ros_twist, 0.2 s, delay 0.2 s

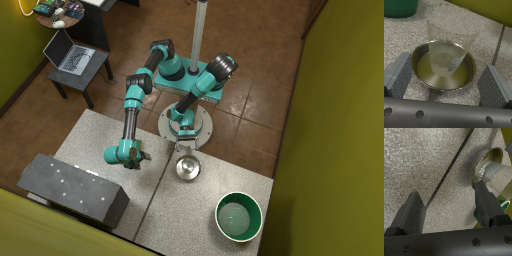R 773 -80 128, -27 53 -80, -60 56 57, 70. L 628 124 105, 92 34 -20, 35 -94 0, 94. Camera 1168 176 1408, -46 -4 -89, -25 96 8

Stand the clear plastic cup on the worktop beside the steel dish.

right_twist: {linear: {x: 0.000, y: 0.000, z: 0.000}, angular: {x: 0.00, y: 0.00, z: 0.00}}
right_gripper: {position: 0.070}
left_twist: {linear: {x: 0.105, y: 0.038, z: -0.028}, angular: {x: 0.00, y: 0.00, z: 0.00}}
left_gripper: {position: 0.094}
